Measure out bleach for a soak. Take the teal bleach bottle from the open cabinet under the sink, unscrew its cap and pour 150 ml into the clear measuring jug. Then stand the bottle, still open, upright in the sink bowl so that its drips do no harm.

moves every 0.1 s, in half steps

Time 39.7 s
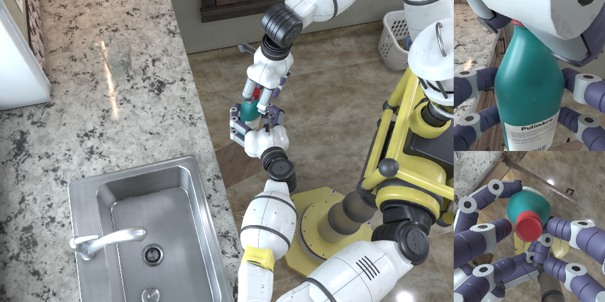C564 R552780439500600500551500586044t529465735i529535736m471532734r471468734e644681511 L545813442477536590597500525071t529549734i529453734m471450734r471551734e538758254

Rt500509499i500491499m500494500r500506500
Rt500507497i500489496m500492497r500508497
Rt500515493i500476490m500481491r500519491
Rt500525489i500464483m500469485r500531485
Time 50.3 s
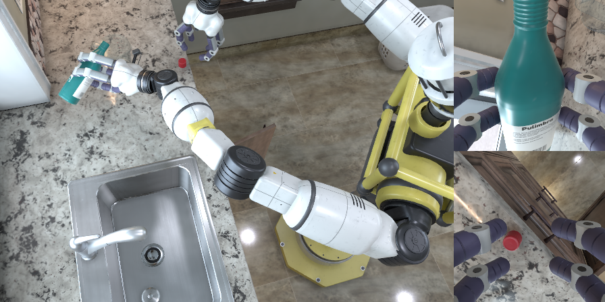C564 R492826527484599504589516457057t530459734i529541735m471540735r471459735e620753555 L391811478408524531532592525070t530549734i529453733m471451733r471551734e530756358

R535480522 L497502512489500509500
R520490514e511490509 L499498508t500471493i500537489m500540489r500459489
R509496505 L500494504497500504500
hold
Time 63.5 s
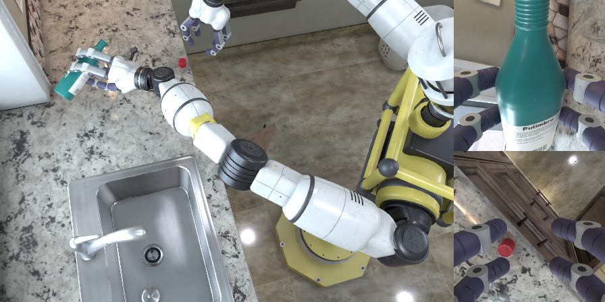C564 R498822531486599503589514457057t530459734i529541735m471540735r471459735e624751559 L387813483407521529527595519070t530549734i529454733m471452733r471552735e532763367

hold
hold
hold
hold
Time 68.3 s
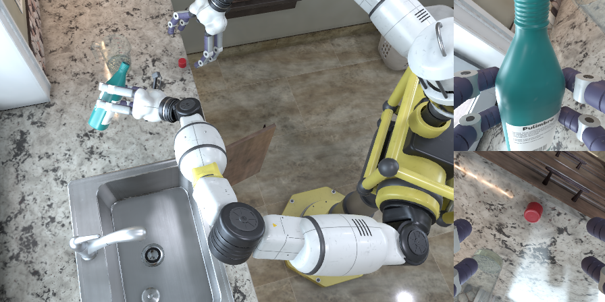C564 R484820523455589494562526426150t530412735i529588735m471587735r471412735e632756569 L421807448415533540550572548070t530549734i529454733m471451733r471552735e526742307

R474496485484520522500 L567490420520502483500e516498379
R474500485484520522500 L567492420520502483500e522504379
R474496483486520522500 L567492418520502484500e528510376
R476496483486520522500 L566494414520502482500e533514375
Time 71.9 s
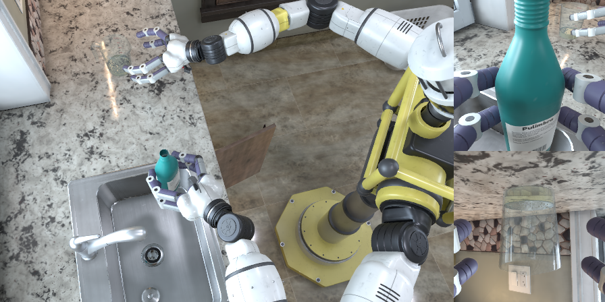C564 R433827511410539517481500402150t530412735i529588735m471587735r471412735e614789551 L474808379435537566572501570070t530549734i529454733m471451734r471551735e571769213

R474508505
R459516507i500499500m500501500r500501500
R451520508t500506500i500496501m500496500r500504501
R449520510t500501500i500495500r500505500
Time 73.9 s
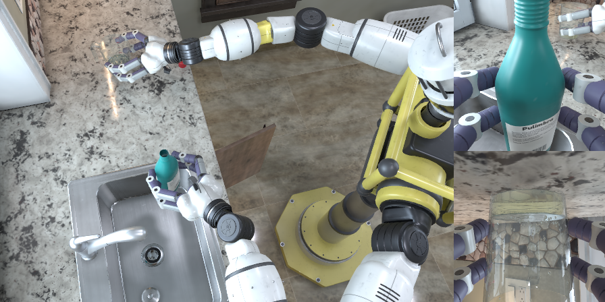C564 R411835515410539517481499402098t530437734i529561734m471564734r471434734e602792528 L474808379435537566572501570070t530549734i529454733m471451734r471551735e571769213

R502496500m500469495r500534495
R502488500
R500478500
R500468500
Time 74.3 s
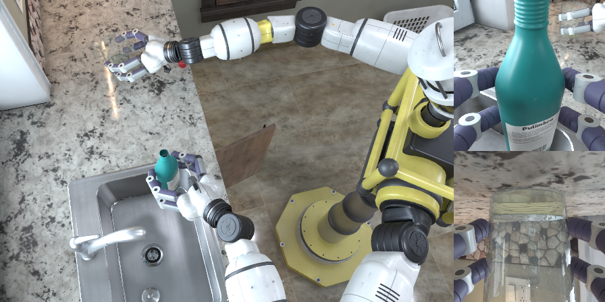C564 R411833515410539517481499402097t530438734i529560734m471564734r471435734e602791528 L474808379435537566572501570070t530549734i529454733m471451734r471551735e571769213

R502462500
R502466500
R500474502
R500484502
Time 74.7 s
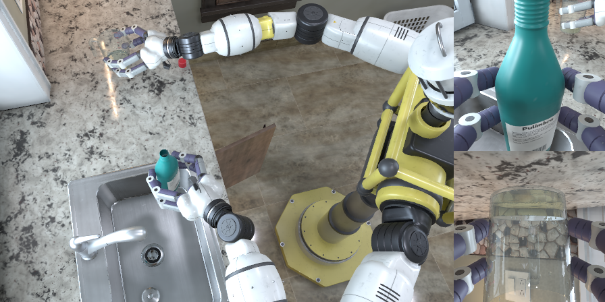C564 R411827515410539517481500402097t530438734i529560734m471564734r471435734e602787529 L474808379435537566572501570070t530549734i529454733m471451734r471551735e571769213

hold
R500498500500500502500
hold
hold
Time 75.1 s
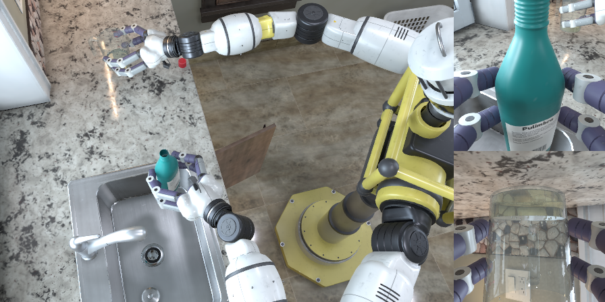C564 R411826515409539517481500402097t530438734i529560734m471564734r471435734e602787529 L474808379435537566572501570070t530549734i529454733m471451734r471551735e571769213

R505492491502496500500
R510486481504492500500
R515480470506488501500
R518476462506484499500
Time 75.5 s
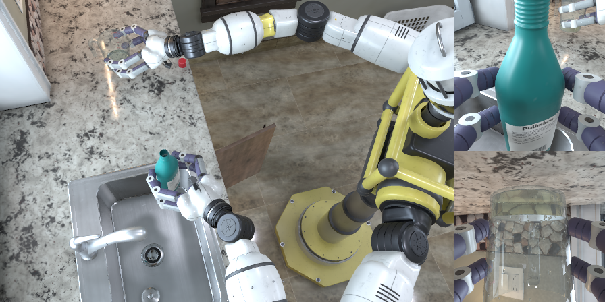C564 R413824511409538514486502401097t530438734i529560734m471564734r471435734e603786532 L474808379435537567572501570070t530549734i529454733m471451734r471551735e571769213

R519472453508480499500
R522466447510478499500e513466529
R527462436512474499500e513456527 Le498492504
R528458430512470499500
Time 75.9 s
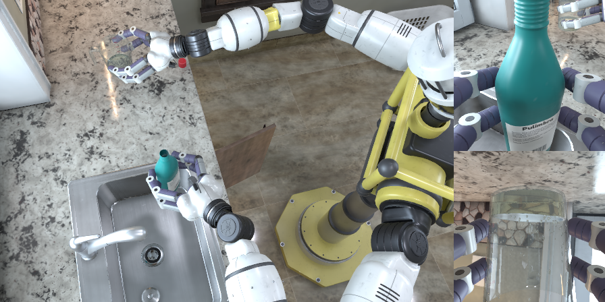C564 R417818499408538503502510401097t530438734i529560734m471564734r471435734e606780538 L474809378435537566572500570070t530549734i529454733m471451734r471551735e571769213

R528452428512468499500
R530458430512468497500
R528456430514468498500 L500498500
R528456432514468498500
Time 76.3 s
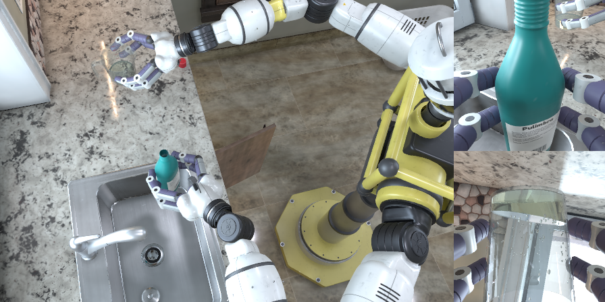C564 R423809483409539486524521405097t530438734i529560734m471564734r471435734e608770542 L473808379435537566572501570070t530549734i529454733m471451734r471551735e571768213

R528456430512468499500
R526456430512468497500
R527456426514468496500
R528452428514468498500
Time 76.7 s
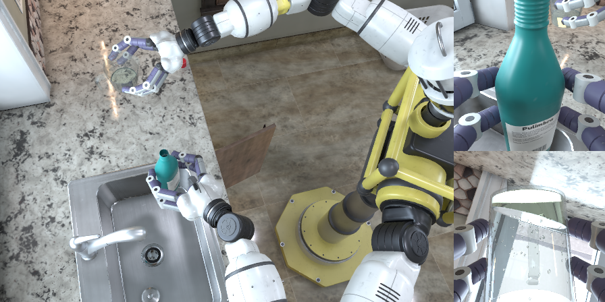C564 R429801468415543470544529415097t530438734i529560734m471564734r471435734e609762541 L473808379435537566572501570070t530549734i529454733m471451734r471551735e571768213

R527452426512468499500
R526454428512468499500
R527456426514468500500
R529454424514470500500
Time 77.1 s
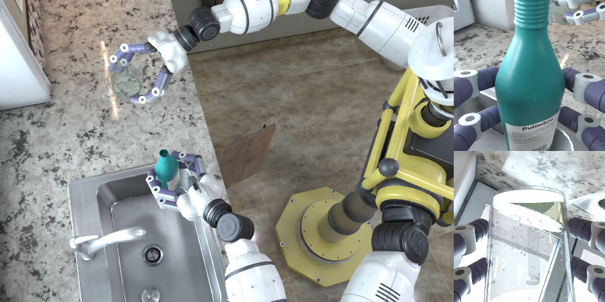C564 R435792452424548456563538432097t530438734i529560734m471564734r471435734e607762537 L473808379435537566572501570070t530549734i529454733m471451734r471551735e571768213

R531454420514472502500
R531454420517474504500e488472465
R535458419519478504500e490462465
R537456423519482506500e492460469
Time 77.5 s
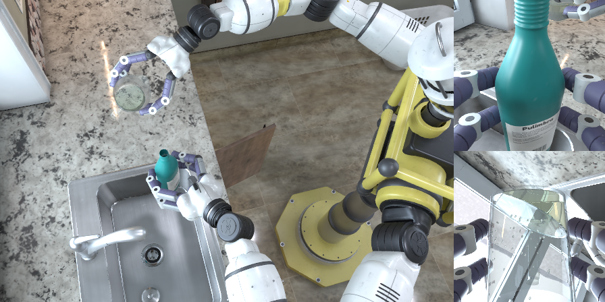C564 R443783435432553449573547450097t530438734i529560734m471564734r471435734e604757530 L473808379435537566572501570070t530549734i529454733m471451734r471551735e571769213

R537460425519486508500e495458472
R536466431521488508500e499452472
R536468433521490508500
R540470431521492510500
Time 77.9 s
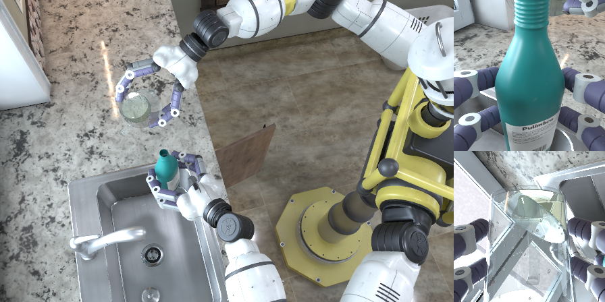C564 R451776419434557451574558466097t530438734i529560734m471564734r471435734e604747524 L473808379435537566572501570070t530549734i529454733m471451734r471551735e571769213

R539470435522496512500
R539474439520496512500e509440473
R534476448517496510500
R527482458515498508500
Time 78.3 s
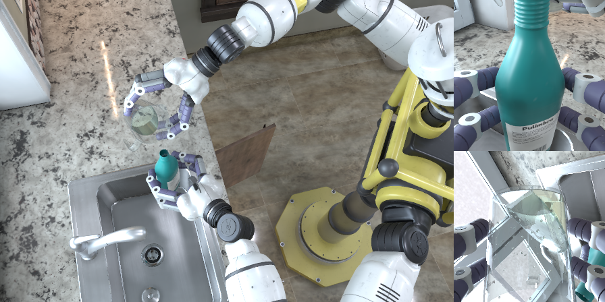C564 R458770406429557458569568477097t530438734i529560734m471564734r471435734e606735519 L474808379435537567572501570070t530549734i529454733m471451734r471551735e571769213

R521486471511498507500
R516490478508498503500
R509496489
hold
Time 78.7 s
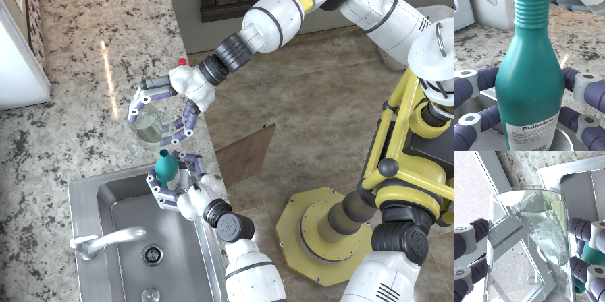C564 R461769401428558462567572482097t530438734i529560734m471564734r471435734e606730515 L474808379435537566572501570070t530549734i529454733m471451734r471551735e571769213

hold
hold
R502496502500500502500
hold
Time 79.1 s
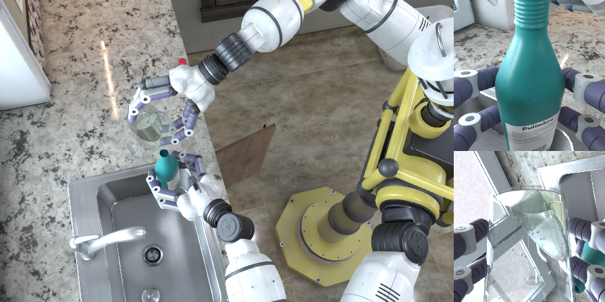C564 R461769401428558462567572482097t530438734i529560734m471564734r471435734e607730515 L474808379435537566572501570070t530549734i529454733m471451734r471551735e571769213

hold
R502496500504500502500
R502494498507500505500
R503492496509500507500
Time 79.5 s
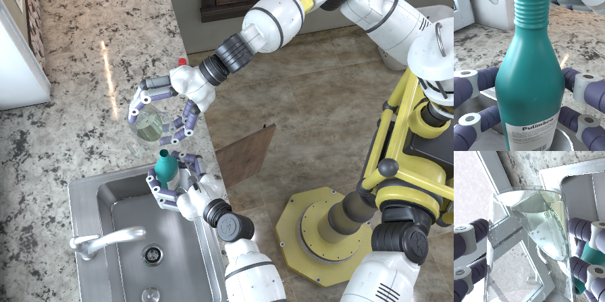C564 R461768401427557463566574484097t530438734i529560734m471564734r471435734e607729515 L473808379435537566572501570070t530549734i529454733m471451734r471551735e571769213

R503492496509500507500
R503494496509500505500
R504494498509502505500
R504494498511502505500
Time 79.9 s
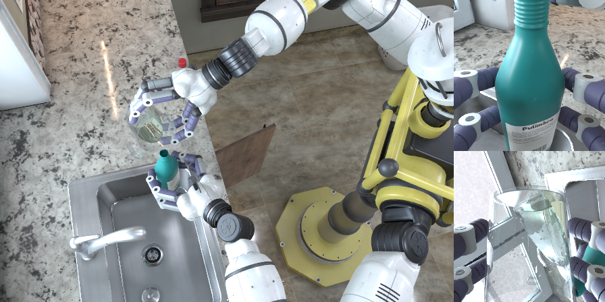C564 R461767401424556467562577489097t530438734i529560734m471564734r471435734e608726513 L473808379435537566572501570070t530549734i529454733m471451734r471551735e571769213

R505492495511500507500e507476487
R505494495509500507500e507478489
R504494498509500505500
R504496498506500503500
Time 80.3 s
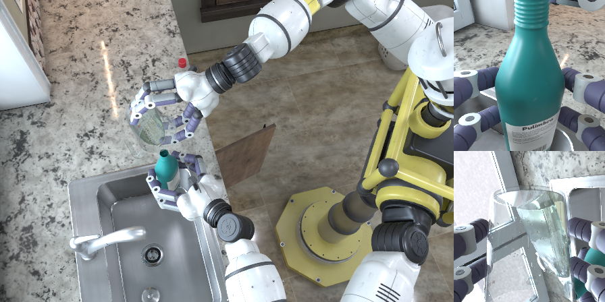C564 R462766400422555472559581494097t530438734i529560734m471564734r471435734e609722510 L474808379435537566572501570070t530549734i529454733m471451734r471551735e571769213

R502494498
R502496498502500502500
R502494500502500502500
R502494500502500502500
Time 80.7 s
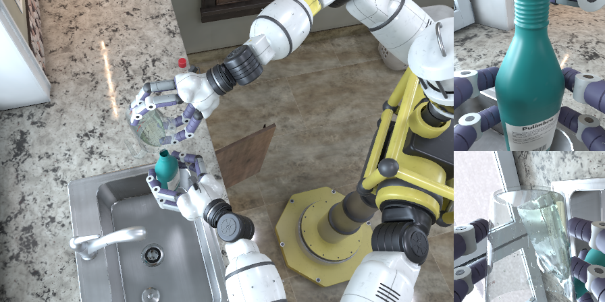C564 R462766400421555473558582496097t530438734i529560734m471564734r471435734e609721509 L474808379435537566572501570070t530549734i529454733m471451734r471551735e571769213

R502494500504500502500
hold
R502496500502500502500
R502496500502500504500t500522497i500466494m500465494r500536494
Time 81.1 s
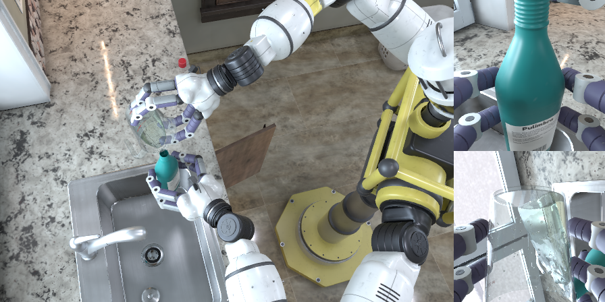C564 R462765400420555474557582498097t530438734i529560734m471564734r471435734e609720509 L474808379435537566572501570070t530549734i529454733m471451734r471551735e571769213

hold
R502496500502500502500
hold
Lt500471492i500537489r500458487
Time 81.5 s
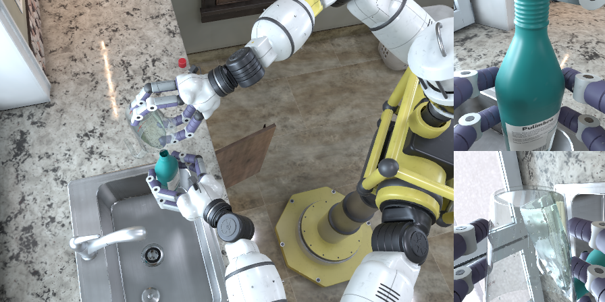C564 R462765400420554475556583499096t530438734i529561734m471564734r471435734e610719508 L473808379435537566572501570070t530549734i529454733m471451734r471551735e571769213

hold
hold
hold
hold
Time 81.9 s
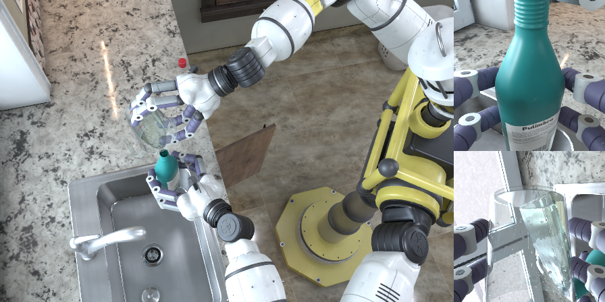C564 R462765400420554475556583499096t530438734i529561734m471564734r471435734e610719508 L474808379435537566572501570070t530549734i529454733m471451734r471551735e571769213

hold
hold
R502496500502500502500
hold
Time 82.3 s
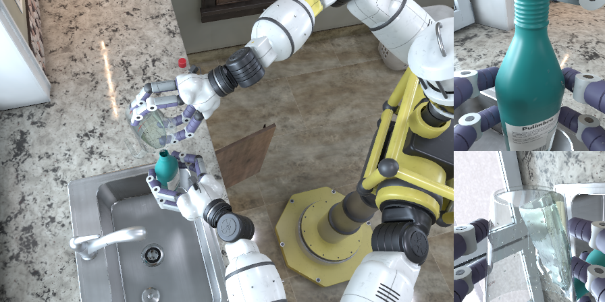C564 R462765400419554475556583500096t530438734i529561734m471564734r471435734e610719508 L473808379435537566572501570070t530549734i529454733m471451734r471551735e571769213

R502496500502500502500
R500498500502500502500
hold
hold
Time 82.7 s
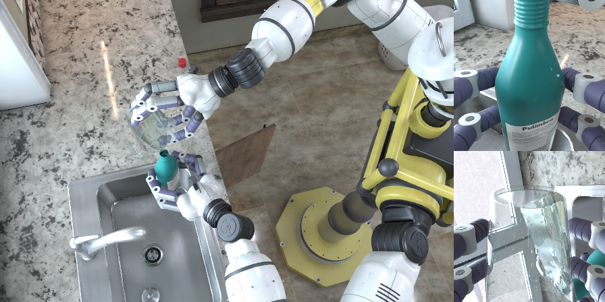C564 R462765400419553476555584501096t530438734i529561734m471564734r471435734e610719508 L473808379435537566572501570070t530549734i529454733m471451734r471551735e571769213

hold
hold
hold
hold
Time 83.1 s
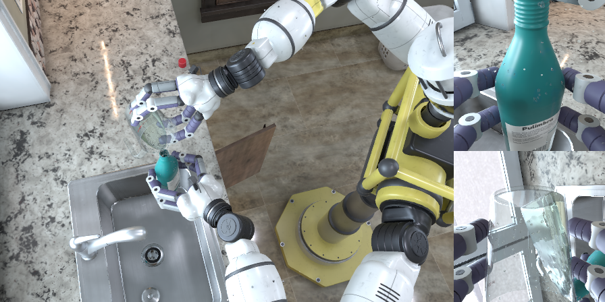C564 R462765400419553476555584501096t530438734i529561734m471564734r471435734e610719508 L474808379435537566572501570070t530549734i529454733m471451734r471551735e571769213

hold
hold
hold
hold
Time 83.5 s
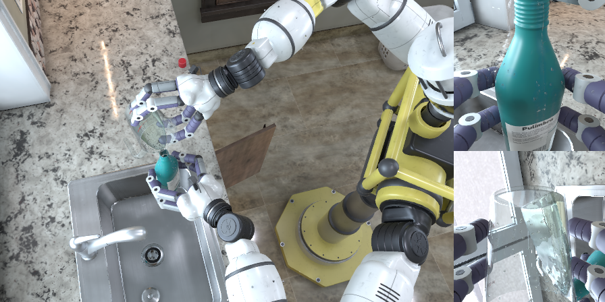C564 R462765400419553476555584501096t530438734i529561734m471564734r471435734e610719508 L474808379435537566572501570070t530549734i529454733m471451734r471551735e571769213

hold
hold
hold
hold
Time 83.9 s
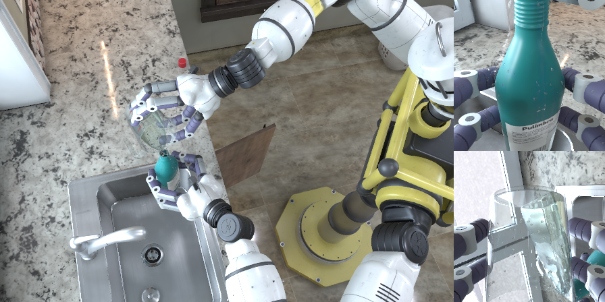C564 R462765400419553476555584501096t530438734i529561734m471564734r471435734e610719508 L474808379435537566572501570070t530549734i529454733m471451734r471551735e571769213

hold
hold
hold
hold
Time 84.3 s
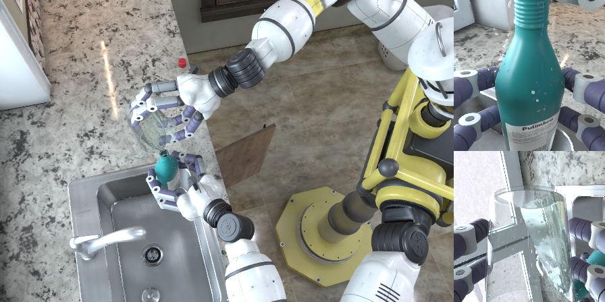C564 R462765400419553476555584501096t530438734i529561734m471564734r471435734e610719508 L474808379435537566572501570070t530549734i529454733m471451734r471551735e571769213

hold
hold
hold
hold
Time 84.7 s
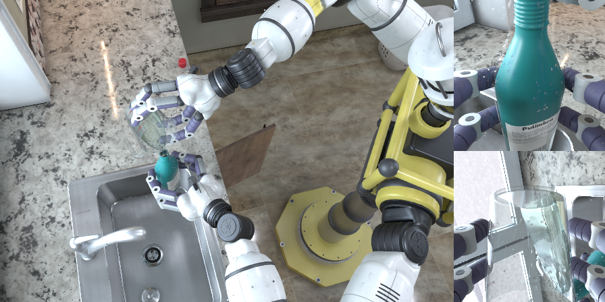C564 R462765400419553476555584501096t530438734i529561734m471564734r471435734e610719508 L474808379435537566572501570070t530549734i529454733m471451734r471551735e571769213

hold
hold
hold
hold
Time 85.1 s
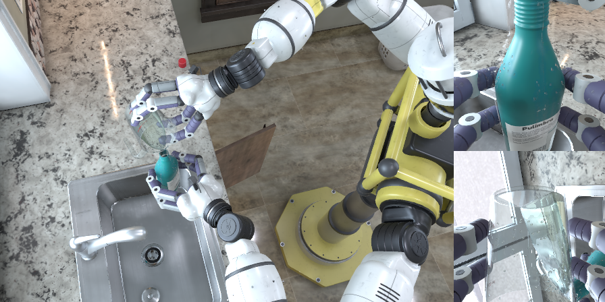C564 R462765400419553476555584501096t530438734i529561734m471564734r471435734e610719508 L474808379435537566572501570070t530549734i529454733m471451734r471551735e571769213

hold
hold
hold
hold
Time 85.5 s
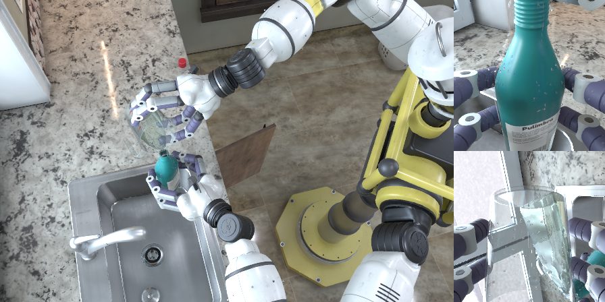C564 R462765400419553476555584501096t530438734i529561734m471564734r471435734e610719508 L474808379435537566572501570070t530549734i529454733m471451734r471551735e571769213

hold
hold
hold
hold
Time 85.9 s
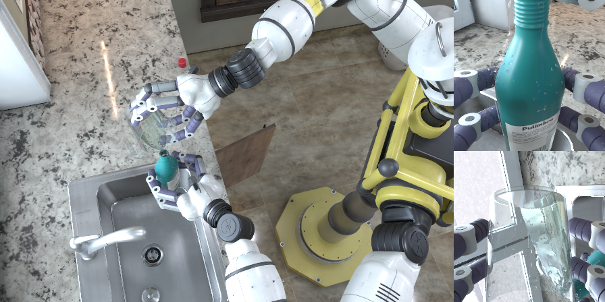C564 R462765400419553476555584501096t530438734i529561734m471564734r471435734e610719508 L474808379435537566572501570070t530549734i529454733m471451734r471551735e571769213

hold
hold
hold
hold
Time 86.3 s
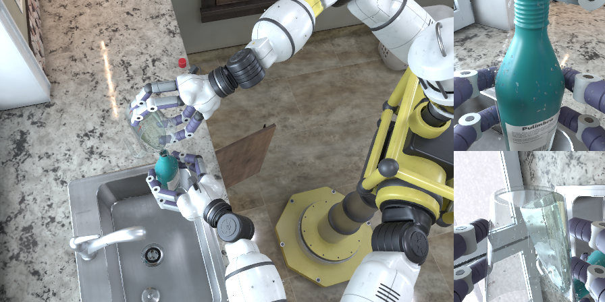C564 R462765400419553476555584501096t530438734i529561734m471564734r471435734e610719508 L474808379435537566572501570070t530549734i529454733m471451734r471551735e571769213

hold
hold
hold
hold
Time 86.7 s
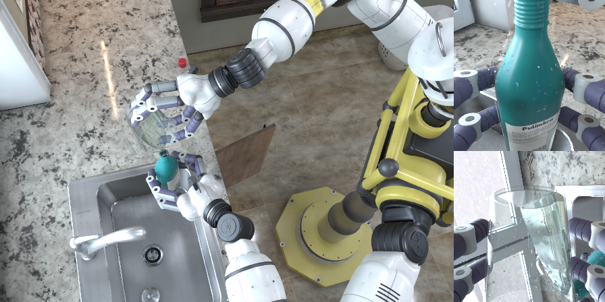C564 R462765400419553476555584501096t530438734i529561734m471564734r471435734e610719508 L474808379435537566572501570070t530549734i529454733m471451734r471551735e571769213

hold
hold
hold
hold
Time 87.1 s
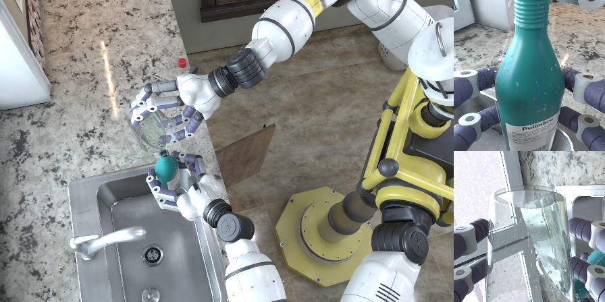C564 R462765400419553476555584501096t530438734i529561734m471564734r471435734e610719508 L474808379435537566572501570070t530549734i529454733m471451734r471551735e571769213

hold
hold
hold
hold
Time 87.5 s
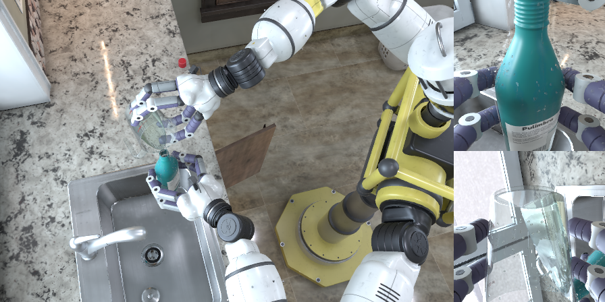C564 R462765400419553476555584501096t530438734i529561734m471564734r471435734e610719508 L474808379435537566572501570070t530549734i529454733m471451734r471551735e571769213

hold
hold
hold
hold
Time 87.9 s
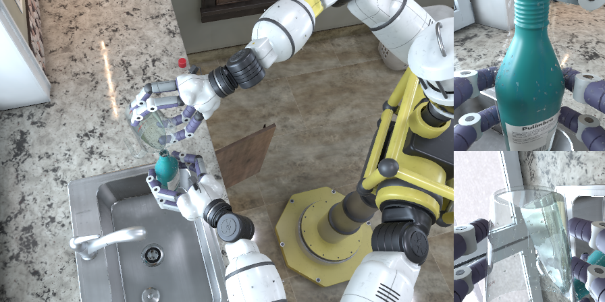C564 R462765400419553476555584501096t530438734i529561734m471564734r471435734e610719508 L474808379435537566572501570070t530549734i529454733m471451734r471551735e571769213

hold
hold
hold
hold
